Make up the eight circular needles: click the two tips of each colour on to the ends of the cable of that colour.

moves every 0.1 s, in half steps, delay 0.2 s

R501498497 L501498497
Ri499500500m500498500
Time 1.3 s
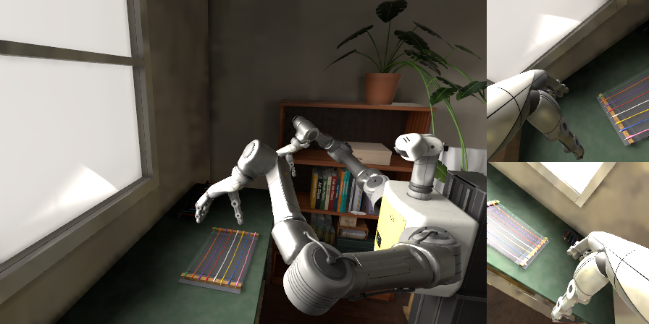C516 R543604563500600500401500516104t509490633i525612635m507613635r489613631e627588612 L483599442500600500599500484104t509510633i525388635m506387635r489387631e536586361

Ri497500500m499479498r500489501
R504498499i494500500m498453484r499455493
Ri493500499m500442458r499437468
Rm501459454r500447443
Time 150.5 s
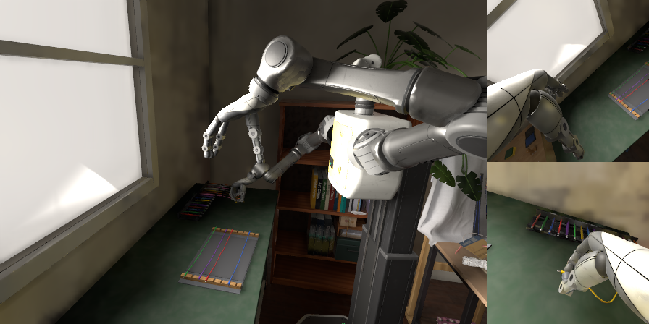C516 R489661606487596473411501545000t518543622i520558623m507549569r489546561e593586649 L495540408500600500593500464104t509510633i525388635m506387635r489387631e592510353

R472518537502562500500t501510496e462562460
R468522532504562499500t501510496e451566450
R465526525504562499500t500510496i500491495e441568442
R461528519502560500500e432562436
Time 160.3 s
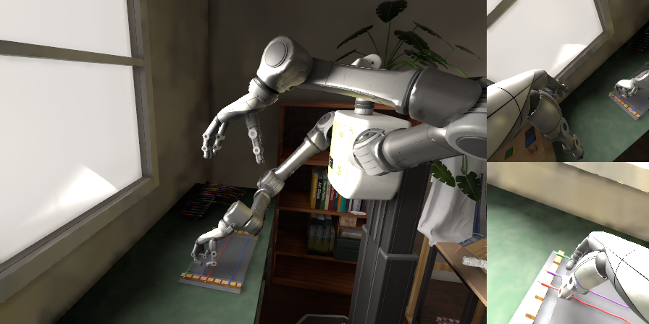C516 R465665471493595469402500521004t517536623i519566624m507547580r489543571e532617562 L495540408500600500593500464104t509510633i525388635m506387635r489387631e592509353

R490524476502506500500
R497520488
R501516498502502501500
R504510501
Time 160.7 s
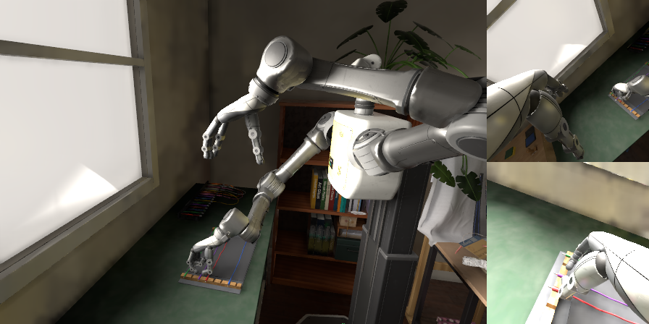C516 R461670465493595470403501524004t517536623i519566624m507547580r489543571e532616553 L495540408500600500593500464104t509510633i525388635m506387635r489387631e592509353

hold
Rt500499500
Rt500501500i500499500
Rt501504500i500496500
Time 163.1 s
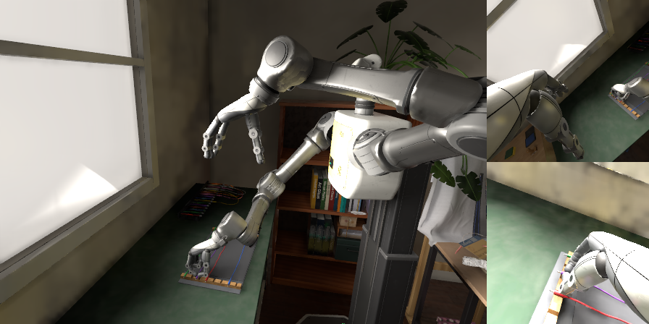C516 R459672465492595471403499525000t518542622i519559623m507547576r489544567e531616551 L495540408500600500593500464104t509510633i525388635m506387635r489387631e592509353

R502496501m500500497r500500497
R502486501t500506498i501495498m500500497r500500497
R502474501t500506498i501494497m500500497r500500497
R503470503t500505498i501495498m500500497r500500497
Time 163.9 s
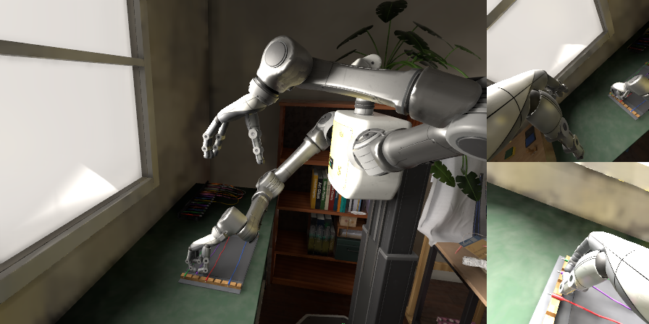C516 R459667465492595471403500525000t518543622i520558624m507547573r489544565e530615553 L495540408500600500593500464104t509510633i525388635m506387635r489387631e592509353

hold
hold
hold
R501496504
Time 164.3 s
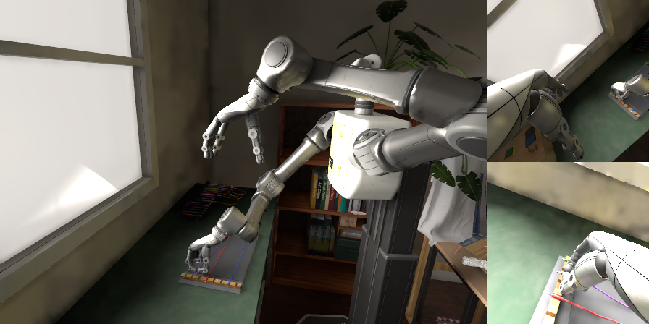C516 R459667465492595471403500525000t518543622i520558624m507548571r489545563e530615552 L495540408500600500593500464104t509510633i525388635m506387635r489387631e592509353

hold
hold
hold
R497480515
R489458531
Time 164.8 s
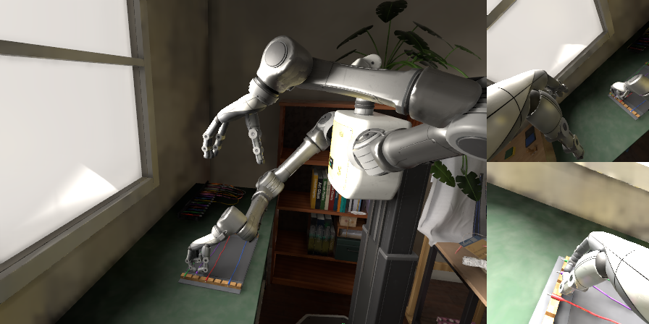C516 R459667466492595471403500525000t518543622i520558624m507548570r489545563e530615553 L495540408500600500593500464104t509510633i525388635m506387635r489387631e592509353

R477440552497500503500e479482550
R471432568494500508500e481480568
R463436589494500512500i500496497r500501500e488482583
R458444602495500515500t501505498i501495497m500500499r500501499e496484591
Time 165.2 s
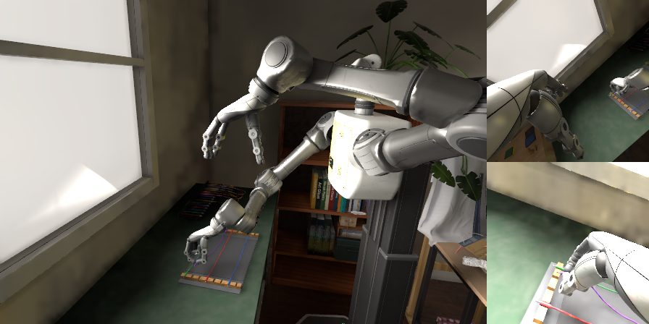C516 R456659472491595470403499525000t518543622i520558624m507548570r489545563e528613559 L495540408500600500593500464104t509510633i525388635m506387635r489387631e592509353

R458454610495500513500t501506497i501494496m500500498r500501498e503484594
R461462614497500513500t501508497i501493496e509482592
R465462617499500513500t501506498i501494497e515480591
R472460617499500513500t500504499i500496498e519478590
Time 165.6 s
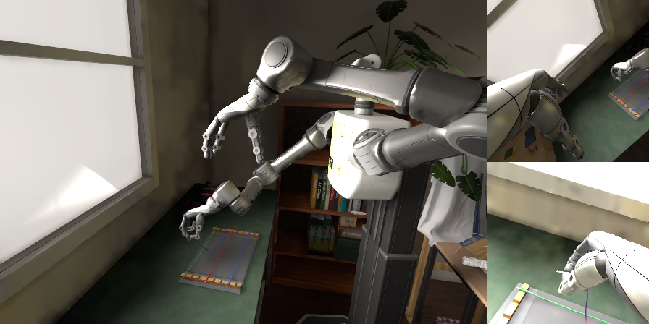C516 R447647493482593467404491525000t518542622i520558623m507548570r489546562e527610579 L495540408500600500593500464104t509510633i525388635m506387635r489387631e592509353

R480460619499500515500m500500501r500500501e527478590
R489462622501500514500e533476591
R500466623503500512500i501496498e539474589
R508472623502502510500e547472588
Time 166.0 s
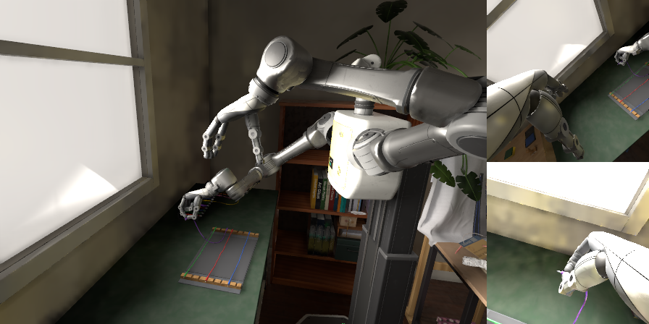C516 R440639518473590466405481525000t518542622i519558623m507548569r489546561e532605600 L495540408500600500593500464104t509510633i525388635m506387635r489387631e592509353

R518480623504502507500t501505498e552468584
R524490624505502503500t501506498i501495497m500500499r500500499e558468581
R531500624502512500500t501505498e561476568
R534506621500526498500t500504498i500496498e562488554
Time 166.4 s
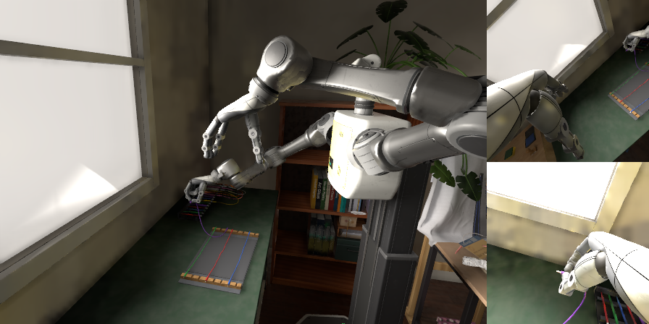C516 R441632545466589468407473525000t518543622i520558623m507548569r489546562e542598620 L495540408500600500593500464104t509510633i525388635m506387635r489387631e593509354

R538512621497540497500t501505498i501495498e560502536
R542516618494552493500i501494497e555510524
R543518615492558494500t500507497e547514516
R543524613492558494500t501508497i501493496e542514511
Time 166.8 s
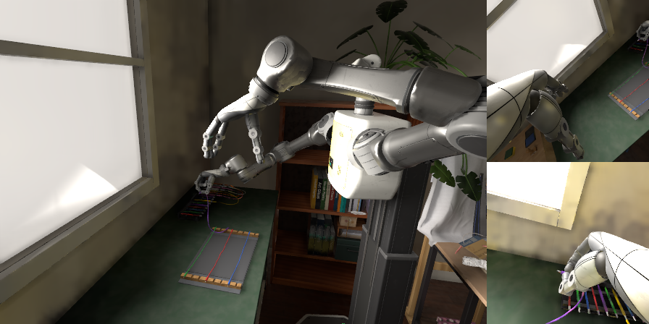C516 R448634572462589475413475541000t518543622i519558623m507548568r489546561e557595633 L495540408500600500593500464104t509510633i525388635m506387635r489387631e592509353

R543526615492558492500t501509496i502492495m500501499e534514506
R545528615494560491500t501509496i502491495e530512505
R546532612493560489500t501509496r500501499e523512501
R545532613493560489500t501509496e518512498
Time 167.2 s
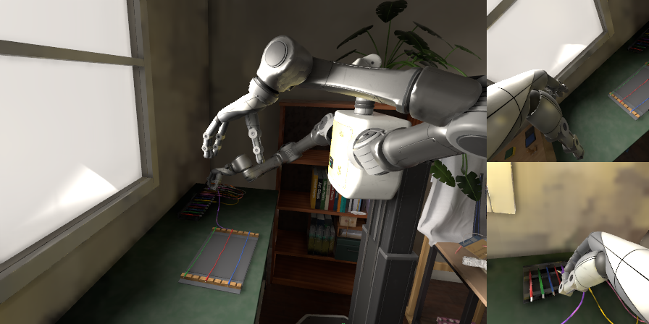C516 R458639601458590487441484579000t518543622i520558623m507549568r489546561e569598637 L495540408500600500593500464104t509510633i525388635m506387635r489387631e592509353

R544536611493560489500t501509496e513514495
R545540607491558488500e506514492
R541546597491556486500e495516489
R531556581492552483500e481520478
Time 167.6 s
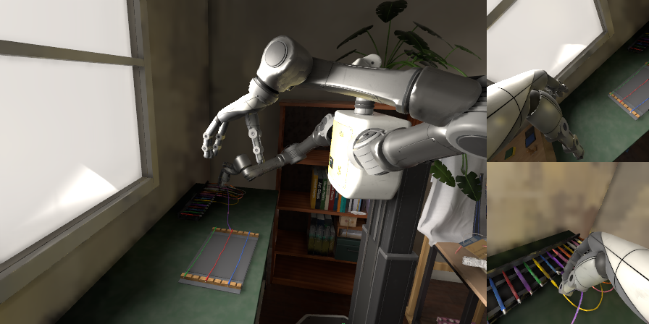C516 R466645623461592498474491596000t518543622i520558623m507549568r489547560e573599638 L495540408500600500593500464104t509510633i525388635m506387635r489387631e592509353

R506570544493546485500e455534457
R482580510493540489500e435542439
R466576495498524492500e435534441
R462560496e446520453
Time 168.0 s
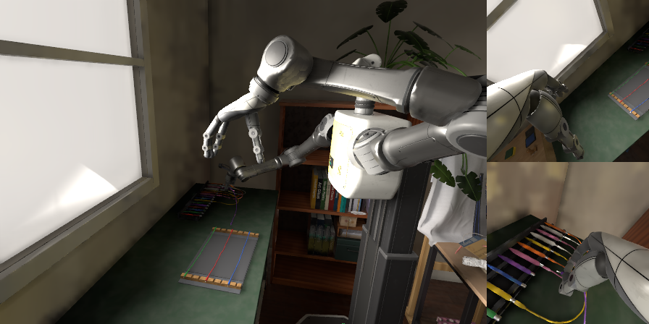C516 R472658641471596504511500599000t518543622i520558623m507549567r489547560e570604633 L495540408500600499593500464104t509510633i525388635m506387635r489387631e592509353

R471536499
R484516500
R492502500
Rt501506498i501494497
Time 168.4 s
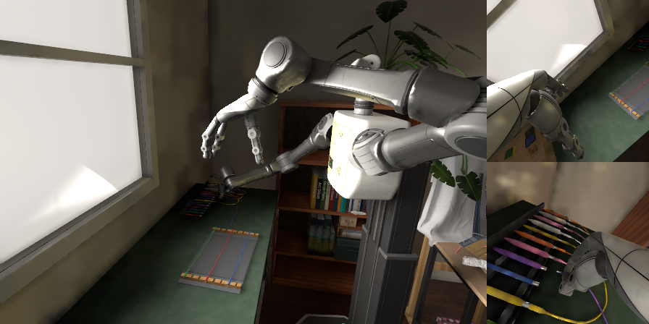C516 R465671641475597506522500598000t518543622i520558623m507549567r489547560e559609624 L495540408500600500593500464104t509510633i525388635m506387635r489387631e592509353

Rt500504499i500497498
R501500498m500499501r500499501
Rm500499502r500499502
hold
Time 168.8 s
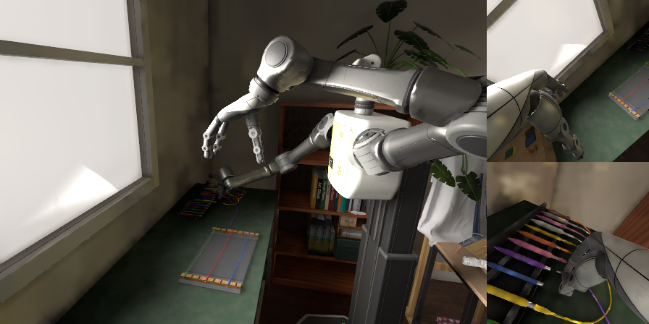C516 R464671641475597506522500598000t518543622i520558623m507549567r489547560e558609623 L495540408500600500593500464104t509510633i525388635m506387635r489387631e592509353

hold
R501500498
hold
hold
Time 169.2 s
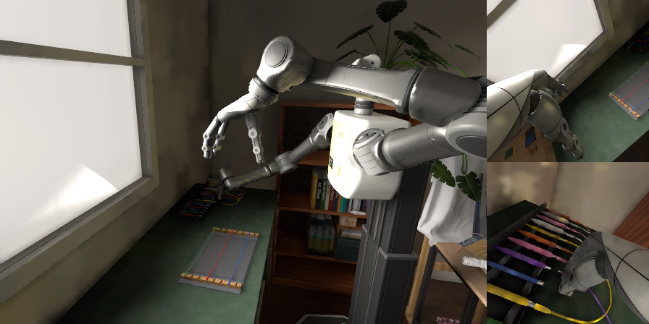C516 R464672641475597506522500598000t518543622i519559623m507548569r489546562e558609623 L495540408500600500593500464104t509510633i525388635m506387635r489387631e592509353

hold
hold
R496496501499500506500
R492496500500500508500
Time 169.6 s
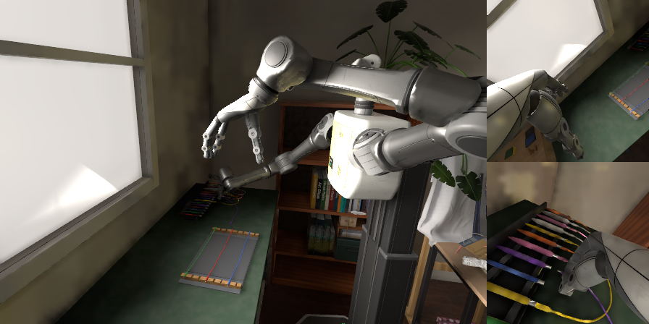C516 R464672641475597506522500598000t518543622i519559623m507548569r489546562e558609623 L495540408500600500593500464104t509510633i525388635m506387635r489387631e592509353

R492496500501500506500
hold
R500498500
hold
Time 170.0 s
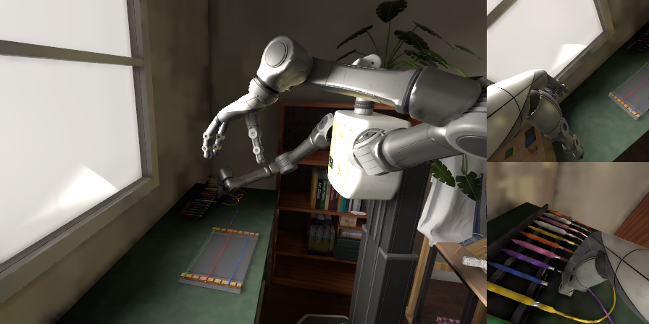C516 R462671641471596506522500598000t518543622i519559623m507548569r489546562e558609622 L495540408500600500593500464104t509510633i525388635m506387635r489387631e592509353

hold
hold
hold
R498498500
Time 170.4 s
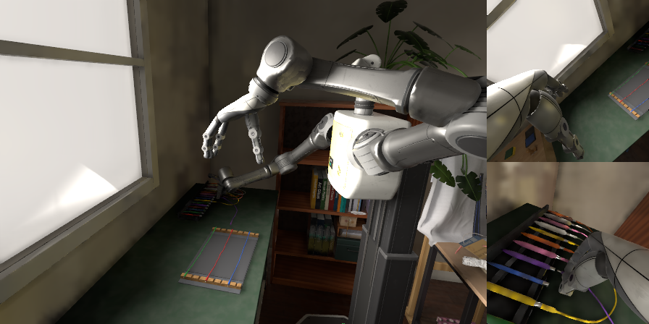C516 R462671641471595506522500598000t518543622i519559623m507548569r489546562e558609622 L495540408500600500593500464104t509510633i525388635m506387635r489387631e592509353

R494500501
R492500502
R494498501
hold
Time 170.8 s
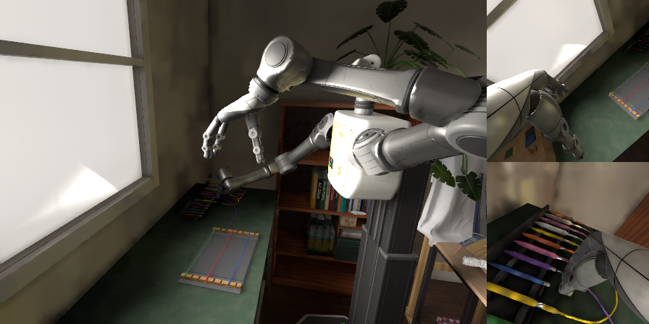C516 R461671641471595506522500598000t518543622i519559623m507548569r489546562e557609622 L495540408500600500593500464104t509510633i525388635m506387635r489387631e592509353

Rt500505498i501495498
Rt500506497i501494497
Rt500507497i501493497m500501499r500500499
Rt501510496i502490495
